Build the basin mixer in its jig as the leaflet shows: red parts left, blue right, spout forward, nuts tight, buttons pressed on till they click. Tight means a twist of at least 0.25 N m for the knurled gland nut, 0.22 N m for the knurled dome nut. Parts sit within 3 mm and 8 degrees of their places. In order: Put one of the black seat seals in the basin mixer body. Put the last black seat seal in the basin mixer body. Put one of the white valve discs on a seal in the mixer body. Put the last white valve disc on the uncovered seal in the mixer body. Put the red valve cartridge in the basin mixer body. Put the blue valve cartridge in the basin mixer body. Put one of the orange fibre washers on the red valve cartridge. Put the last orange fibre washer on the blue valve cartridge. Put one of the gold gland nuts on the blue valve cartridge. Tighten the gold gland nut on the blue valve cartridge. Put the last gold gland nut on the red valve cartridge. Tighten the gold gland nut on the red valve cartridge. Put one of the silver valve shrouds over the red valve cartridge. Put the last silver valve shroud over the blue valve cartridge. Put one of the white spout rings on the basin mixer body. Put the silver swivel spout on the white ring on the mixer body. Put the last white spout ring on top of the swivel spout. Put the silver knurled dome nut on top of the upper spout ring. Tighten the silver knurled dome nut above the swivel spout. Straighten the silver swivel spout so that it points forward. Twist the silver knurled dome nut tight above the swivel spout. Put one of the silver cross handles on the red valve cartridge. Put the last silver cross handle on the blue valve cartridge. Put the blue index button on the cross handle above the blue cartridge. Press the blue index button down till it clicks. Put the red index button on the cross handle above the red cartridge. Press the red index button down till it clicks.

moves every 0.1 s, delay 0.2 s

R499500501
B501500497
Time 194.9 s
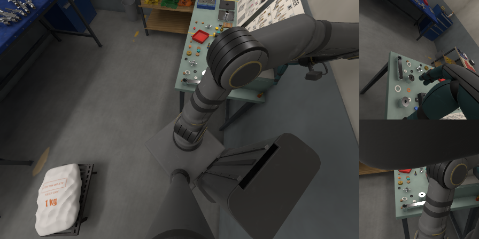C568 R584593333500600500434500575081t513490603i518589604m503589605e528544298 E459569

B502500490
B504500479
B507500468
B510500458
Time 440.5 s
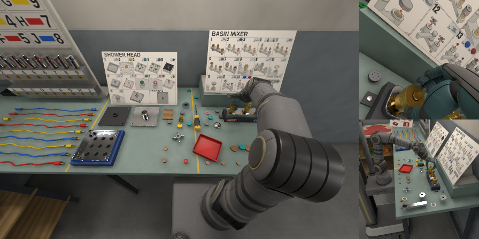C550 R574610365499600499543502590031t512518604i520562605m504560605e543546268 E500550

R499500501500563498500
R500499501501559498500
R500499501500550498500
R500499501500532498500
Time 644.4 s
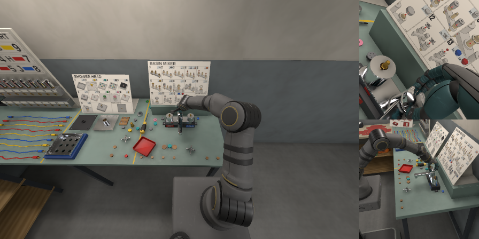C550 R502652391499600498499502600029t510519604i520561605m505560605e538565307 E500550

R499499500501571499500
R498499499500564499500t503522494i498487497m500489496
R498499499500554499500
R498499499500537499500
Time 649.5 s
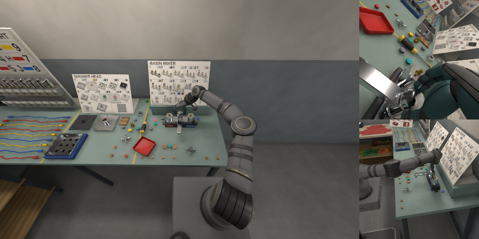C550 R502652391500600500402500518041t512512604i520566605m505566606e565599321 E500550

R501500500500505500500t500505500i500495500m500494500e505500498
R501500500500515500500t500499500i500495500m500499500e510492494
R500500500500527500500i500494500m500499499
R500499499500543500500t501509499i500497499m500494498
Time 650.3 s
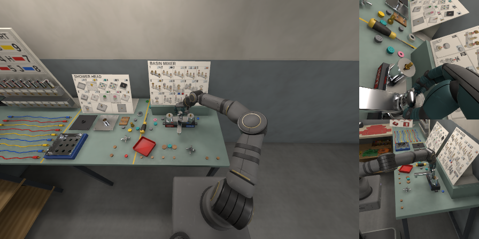C550 R501652391501600499429501570030t511517604i520558605m506560605e565582314 E500550

Rt506522494e484483493
Rt507522494m499485495
hold
hold
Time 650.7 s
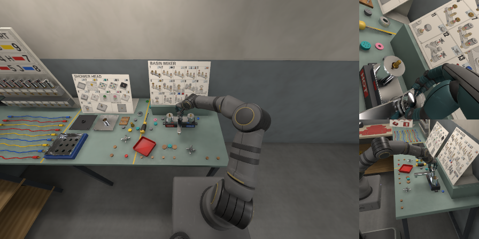C550 R502652391500600500450500586029t509517604i521558605m506561606e558572311 E500550

Rt508522494
R502500500499511500500
R502500500499530499500
R501499500500538500500
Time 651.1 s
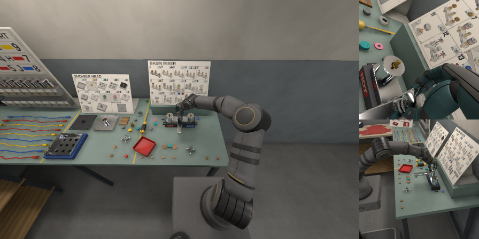C550 R502652391500600500451500587029t510518604i521558605m505561606e557572311 E500550

R502498500500530500500
Rt510522494i497490497m499483494
hold
hold
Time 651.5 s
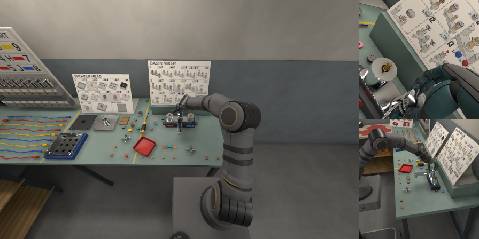C550 R502652391499600500482500598029t509518604i521557605m506562606e545565307 E500550

Rt510523494
R503499500500503499500
R503499500500509499500
R503499500500515499500t511523494
R503498500500514499500
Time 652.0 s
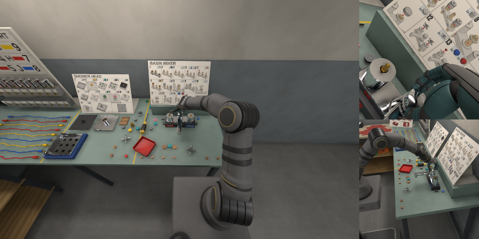C550 R501652391499600500484500599029t510517604i520557605m506561606e543565307 E500550

hold
hold
Rt500518494m499482493
hold
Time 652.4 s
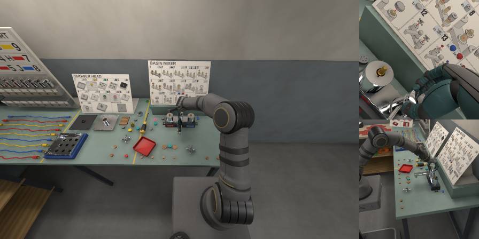C550 R501652391500600500496500600025t519521604i520556604m505561606e540565307 E500550

Rt498518494
Rt499509498i499496499m499491497
Rt501500500i500501500m500499500
Rt501499500m500501500
Rt500499500i500501500m500501500
R503499500499501500500t499499500i499501500m500501500
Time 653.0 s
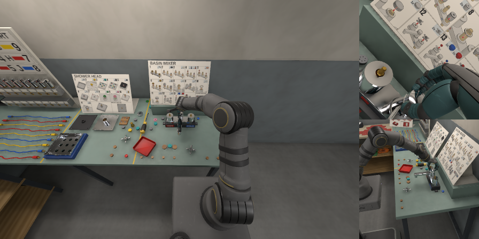C550 R501652391500600501497499600029t520519604i520558605m506563606e540565307 E500550

Rt499498500i499501500m500502500
Rt496493500i499506500m500505499
Rt494492500i500507500m500503499
Rt494494500
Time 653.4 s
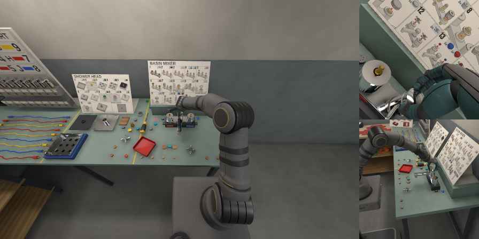C550 R502652391500600500498500600035t519516605i520562605m506566606e540565307 E500550

Rt496499500i500502500
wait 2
R501497500
R501493500
R501486500
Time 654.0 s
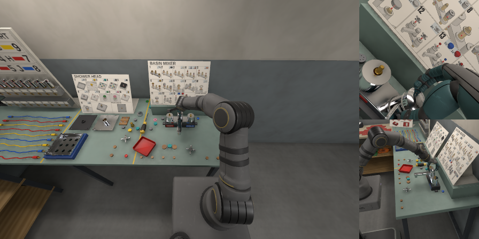C550 R502652391500600500497500600043t513512605i520567605m506567605e540565307 E500550

R501479500
R501475500
R500473499
R501478500
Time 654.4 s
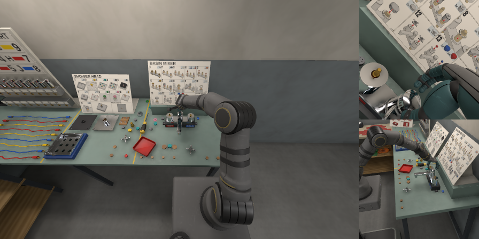C550 R502647391500600500498500600043t513512605i520567605m506567605e541563305 E500550

R500486500
hold
hold
hold
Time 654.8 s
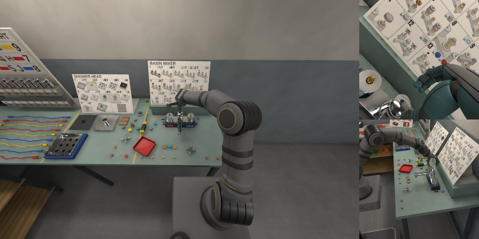C550 R502640391500600500497500600043t513512605i520567605m506567605e542561303 E500550

R501497498500504500500
R501494496500508500500
R501493492500514500500
R500494490500518500500
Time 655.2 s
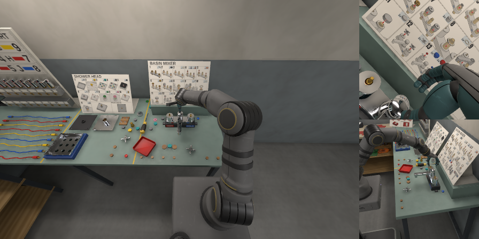C550 R502640391500600500501500600043t513512605i520567605m506567605e541561303 E500550

R500496488500522500500
R500498487500524499500
R500499487500525499500
R500500487500525500500
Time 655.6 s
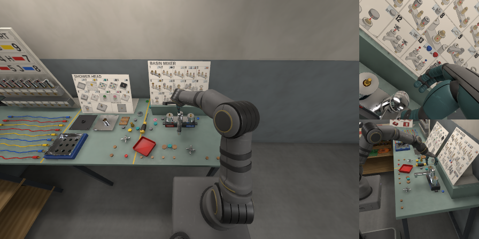C550 R502638387500600500524500597043t513512605i520567605m506567605e537559300 E500550

R500501487500524500500e490502502
R501502487500524500500e491503503
R501503487500524500500e491504504
R500503487500525499500
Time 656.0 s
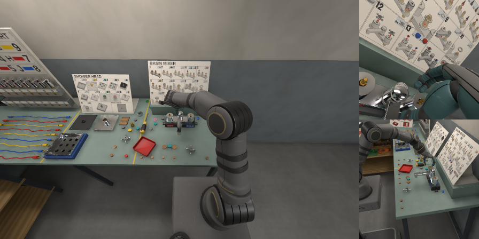C550 R502639383499600500550500587043t513512605i520567605m506567605e533560300 E500550

R500504486500525499500
R500504486500525500500
R500504486500524500500
R501505487500524500500
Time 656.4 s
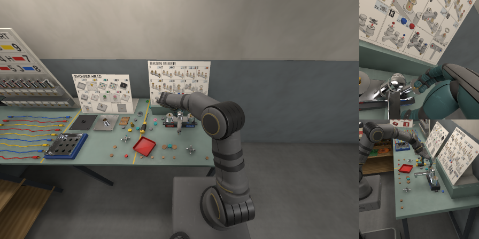C550 R501640378500600500573500569043t513512605i520567605m506567605e529561301 E500550

R501505487499524500500
R500505487499524500500
R500506487499524500500
R500506487500525500500
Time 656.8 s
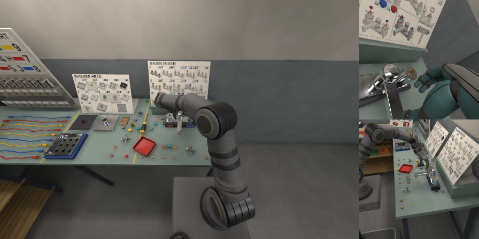C550 R501642374500600500589500546043t513512605i520567605m506567605e526564303 E500550

R501507487500525500500
R501508486500524499500
R501509487500523499500
R500510489500521500500
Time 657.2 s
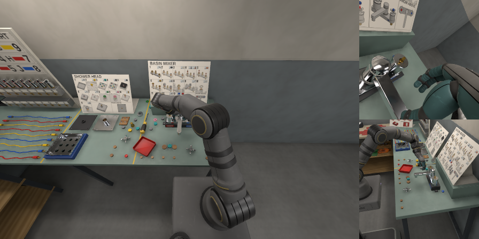C550 R501644369500600500598500519043t513512605i520567605m506567605e523567305 E500550

R500511491500517500500
R501511494500513500500
R501508496
hold
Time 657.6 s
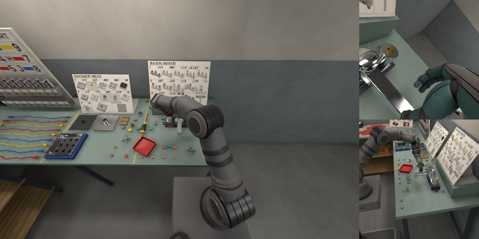C550 R501648366500600500600500498043t513512605i520567605m506567605e521570308 E500550

hold
hold
R501507500
R501515500
R501520500e501509507
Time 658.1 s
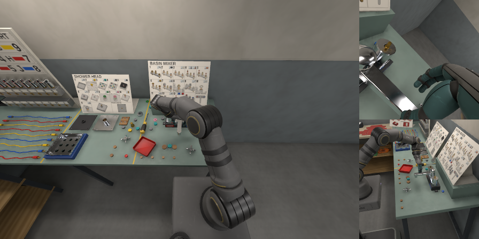C550 R501649365500600500600500495043t513512605i520567605m506567605e520571308 E500550

R501520500
R501516500
R501511500
R501506500
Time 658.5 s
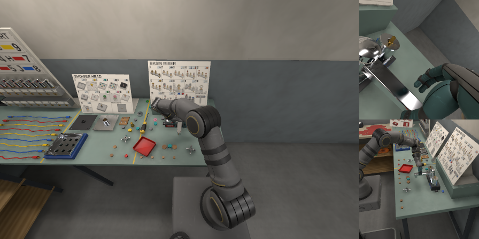C550 R501655365500600500600500495043t513512605i520567605m506567605e520574310 E500550

R501503500
hold
hold
hold
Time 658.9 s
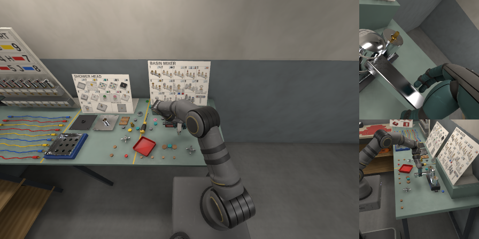C550 R501657365500600500600500495043t513512605i520567605m506567605e520575311 E500550

Rt500503500i500498500m500497500
Rt500509500i500492500m500491500
Rt500512500i500488500m500488500
Rt500508500i500491500m500492500
Rt501508498i500497499m500496498
